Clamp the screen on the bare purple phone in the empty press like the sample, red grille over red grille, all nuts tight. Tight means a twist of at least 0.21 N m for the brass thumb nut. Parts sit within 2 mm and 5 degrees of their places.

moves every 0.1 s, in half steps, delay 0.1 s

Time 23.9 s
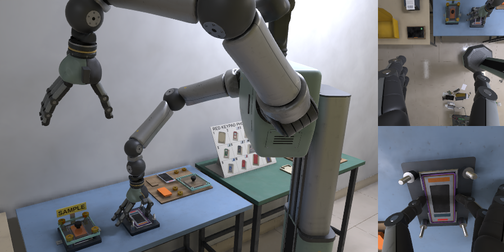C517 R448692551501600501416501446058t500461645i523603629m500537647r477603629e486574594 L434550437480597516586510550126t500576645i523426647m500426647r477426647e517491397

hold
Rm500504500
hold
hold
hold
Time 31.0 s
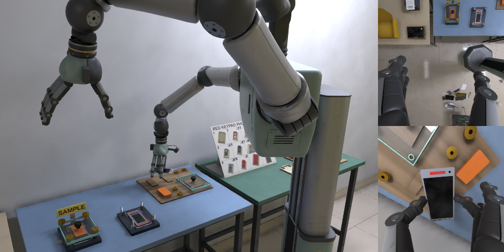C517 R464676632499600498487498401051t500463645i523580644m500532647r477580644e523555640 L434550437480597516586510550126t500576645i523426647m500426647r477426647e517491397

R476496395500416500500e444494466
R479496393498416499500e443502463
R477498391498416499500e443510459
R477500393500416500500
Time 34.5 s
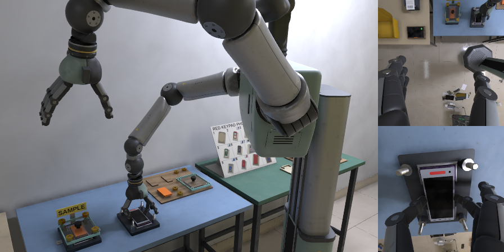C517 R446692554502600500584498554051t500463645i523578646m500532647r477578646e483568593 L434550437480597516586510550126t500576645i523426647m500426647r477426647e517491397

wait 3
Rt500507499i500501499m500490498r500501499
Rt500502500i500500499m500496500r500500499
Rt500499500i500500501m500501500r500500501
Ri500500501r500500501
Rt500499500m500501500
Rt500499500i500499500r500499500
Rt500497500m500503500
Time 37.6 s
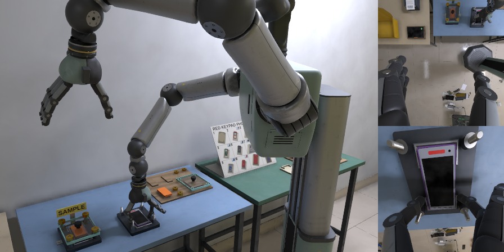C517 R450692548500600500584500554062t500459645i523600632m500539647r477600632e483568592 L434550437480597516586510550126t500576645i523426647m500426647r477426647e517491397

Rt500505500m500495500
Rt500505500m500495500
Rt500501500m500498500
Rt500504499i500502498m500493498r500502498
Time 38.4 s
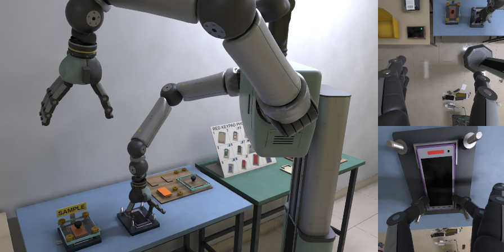C517 R451692548501600500584500554043t500468644i523596635m500529646r477596635e483568592 L434550437480597516586510550126t500576645i523426647m500426647r477426647e517491397

Rt500501500i500499501m500497500r500497502
Rt500499500i500502498m500499500r500499500
Rt500498500i500504497
Ri500504497m500499500
Rt500496501m500503501r500503498
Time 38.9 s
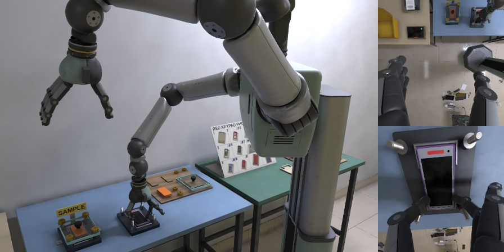C517 R450692548501600500584500554042t500469644i523593637m500529646r477593637e483568592 L434550437480597516586510550126t500576645i523426647m500426647r477426647e517491397

R502500501t500492501i500504497m500508501r500507495
Rt500489501i500504496m500512501r500508494
Ri500504496m500512500r500507495
Ri500504497m500507500
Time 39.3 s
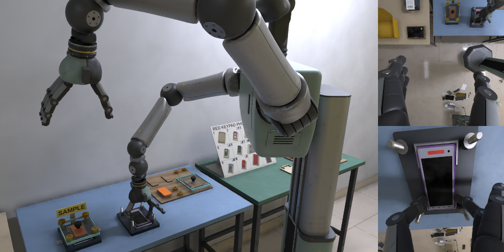C517 R450692548500600500584500554054t500463645i523597634m500535647r477599632e483568592 L434550437480597516586510550126t500576645i523426647m500426647r477426647e517491397

hold
hold
Ri500504496
Ri500504496
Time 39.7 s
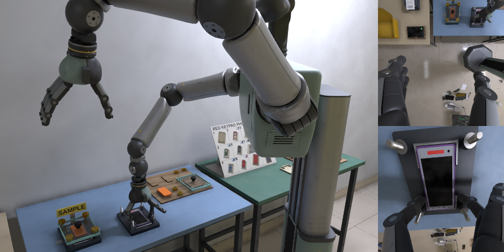C517 R450692548500600500584500554066t500458645i523599633m500541647r477601630e483568592 L434550437480597516586510550126t500576645i523426647m500426647r477426647e517491397

hold
Rr500502498
hold
R502496501
R502482501
R502466501
R502448501503500503500
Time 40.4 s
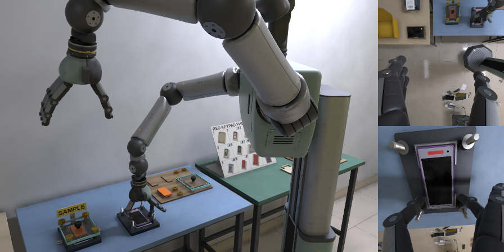C517 R450690548500600500584500554066t500458645i523598633m500541647r477601631e483567592 L434550437480597516586510550126t500576645i523426647m500426647r477426647e517491397

R505438504507500505500t500502500m500498500r500502498
R515440529512500507500t500505500m500495500
R527452558517498511500
R539470583521498512500m500495500r500502498
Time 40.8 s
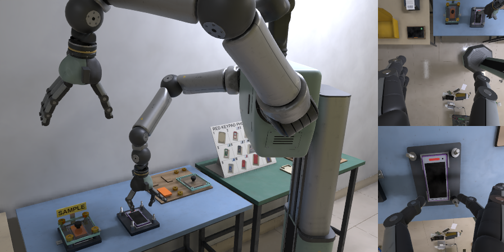C517 R452678552496600506584500554062t500460645i523598633m500539647r477601631e483560597 L434550437480597516586509550126t500576645i523426647m500426647r477426647e517491397

R543488596519500512500t500503499i500503497m500495499r500501499e530500556
R545498601519500512500t500501500i500504496m500499500r500502498e537510561
R546502597519500512500t500503499m500496499e540516558
R545500596519500512500t500501500i500504496m500501500r500504497e544514559
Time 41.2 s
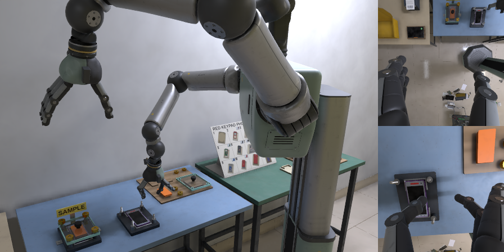C517 R461675573487597521584500555054t500463645i523598633m500535647r477600632e489557609 L434550437480597516586510550126t500576645i523426647m500426647r477426647e517491397

R545500596519500512500e545512556
R544502598518500513500m500501500e553514557
R541506595519498512500i500507494r500501499e555518553
R531524587519498512500e551532541
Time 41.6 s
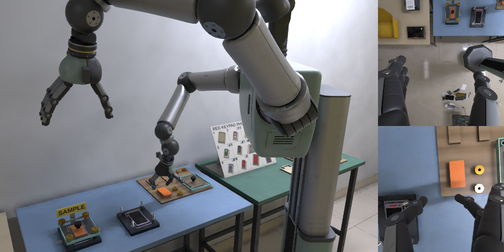C517 R469676594478592533584500555053t500464645i523598633m500535646r477603629e500560622 L434550437480597516586509550126t500576645i523426647m500426647r477426647e517491397

R521542574517500511500i500504496e539538526
R508548552e521530508
R497544531503500503500e505518498
R496526511i500504497
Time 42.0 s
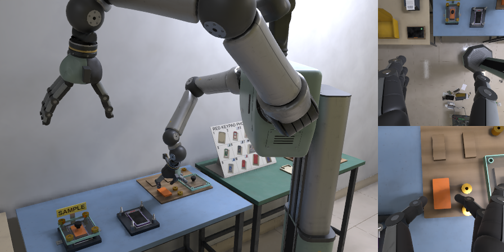C517 R472684608473587542584500555053t500464645i523600632m500535646r477603629e509566629 L434550437480597516586510550126t500576645i523426647m500426647r477426647e517491397

Ri500504496
hold
Ri500503497
R502498501i500502498
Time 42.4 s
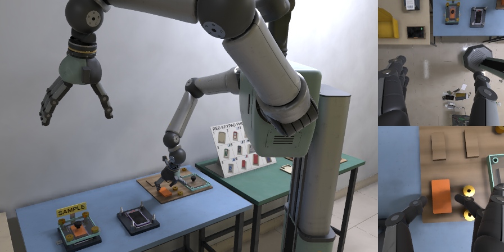C517 R472687609472587542583500555053t500464645i523599632m500535646r477603629e509567629 L434550437480597516586510550126t500576645i523426647m500426647r477426647e517491397

hold
R499506502
R497522507e506522496
R497530507i500502498e508528497
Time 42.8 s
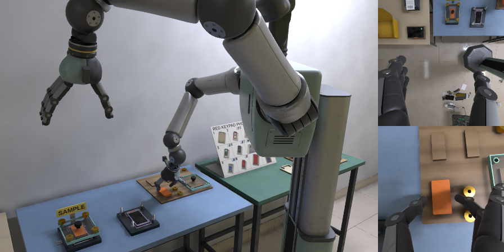C517 R471688609472587542583500555053t500464645i523599633m500535646r477603629e509568629 L434550437480597516586510550126t500576645i523426647m500426647r477426647e517491397

R500528504e501522492
R502520501500500500500e497516490
Ri500505496
R503500499
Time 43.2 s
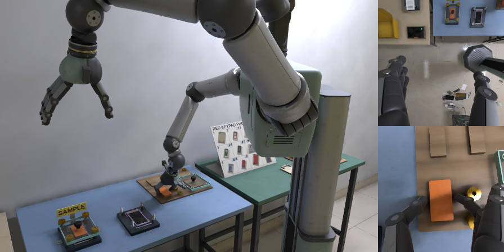C517 R471694610473587542584500555053t500464645i523597634m500535646r477603629e510572628 L434550437480597516586510550126t500576645i523426647m500426647r477426647e517491397

hold
Rt500503500m500497500
Rt500507500m500493500
Rt500510500m500490500
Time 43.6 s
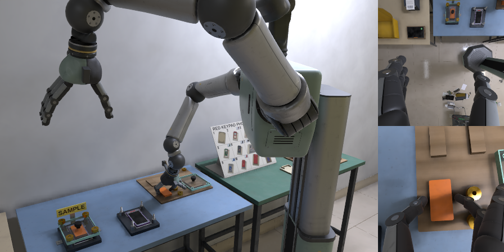C517 R471694610473587542584500555051t500465645i523601630m500534646r477603629e510572628 L434550437480597516586510550126t500576645i523426647m500426647r477426647e517491397

Rt500502500m500498500
Rt500505499i500499500m500493499r500497503
Rt500507498i500496503m500488497r500494505
Rt500508498i500493506m500486497r500494505
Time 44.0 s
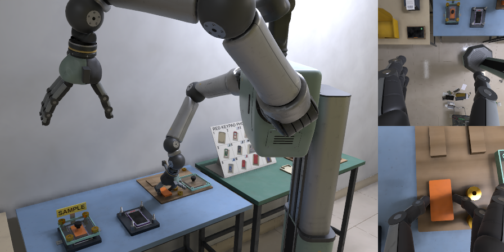C517 R471694610473587542584500555041t500470645i523600632m500528646r477602630e510572628 L434550437480597516586510550126t500576645i523426647m500426647r477426647e517491397

Rt500509498i500494505m500487497r500494505
Rt500509498i500496503r500494505
Ri500496503r500494505
Rr500493505
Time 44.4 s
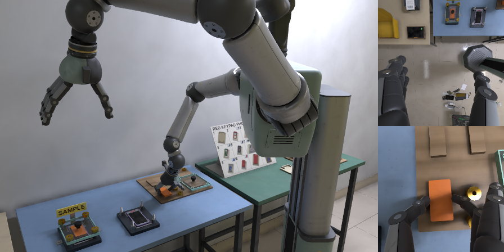C517 R471694610473587542584500555039t500470645i523592638m500527646r477595636e510572628 L434550437480597516586510550126t500576645i523426647m500426647r477426647e517491397

R502490501
R502476501
R501460498i500499501r500498501
R501448498r500498501
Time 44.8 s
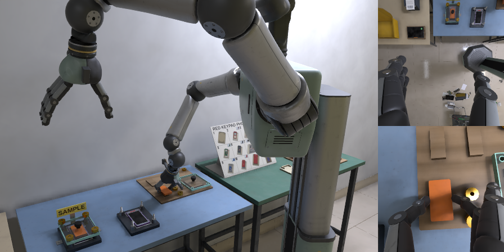C517 R471691611473587542583500555039t500470645i523590640m500527646r477589640e511571629 L434550437480597516586510550126t500576645i523426647m500426647r477426647e517491397

R496438488r500497502
R490430470r500496502
R478442446
R467470423
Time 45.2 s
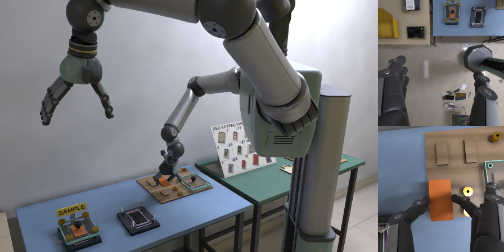C517 R469677607472587541583500555039t500470645i523589640m500527646r477585642e511566631 L434550437480597516586510550126t500576645i523426647m500426647r477426647e517491397

R460492408503502499500r500498501e420522418
R462500404r500497501e416514406
R460500403500502500500e419498398
R463498407e427488395
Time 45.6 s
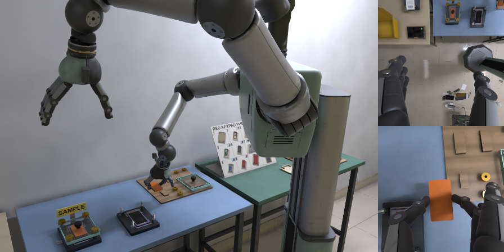C517 R461676587473587542584499554039t500470645i523589640m500527646r477582644e497569616 L433550437480597516586510550126t500576645i523426647m500426647r477426647e517491397

R463496407r500497501e436484392
R461498406e446486394
R462502408
R464508414
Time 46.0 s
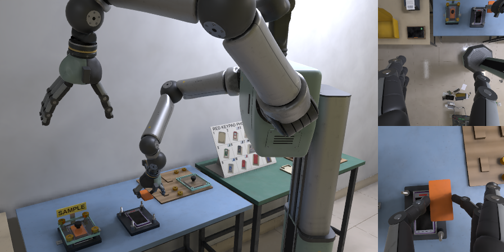C517 R452675567473587542584499554039t500470645i523589640m500527646r477579644e483566594 L434550437480597516586510550126t500576645i523426647m500426647r477426647e517491397

R471522429
R483540455500500500500
R493550478
R498548495
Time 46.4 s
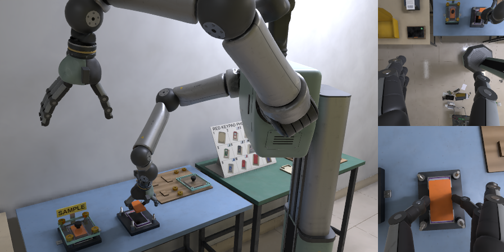C517 R447682554474587543584499554039t500470645i523589640m500527646r477578645e480571577 L434550437480597516586509550126t500576645i523426647m500426647r477426647e517491397

R502534501
R503514503
hold
hold
